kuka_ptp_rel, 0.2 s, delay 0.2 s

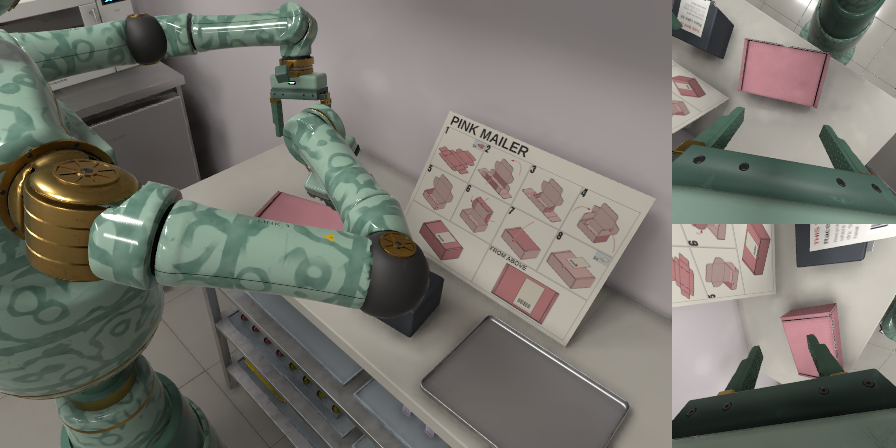R joints 74 49 -79 120 77 -85 -10, 485 -154 216, 50 21 -84, -80 -24 -54, 62. L joints 86 10 -79 53 130 -110 97, 549 42 228, -15 -24 -96, -34 92 -18, 105. Torso joints 449. Base. Camera -44 -702 775, 52 56 -65, 73 -68 0

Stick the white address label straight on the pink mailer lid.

R: PTP_REL {A1 -7.48, A2 4.56, A3 1.07, A4 1.06, A5 -17.44, A6 9.60, A7 1.98}
R: GRIP(56.4)
L: PTP_REL {A1 -0.34, A2 -1.33, A3 -1.69, A4 1.83, A5 -4.23, A6 2.38, A7 2.23}
L: GRIP(79.1)
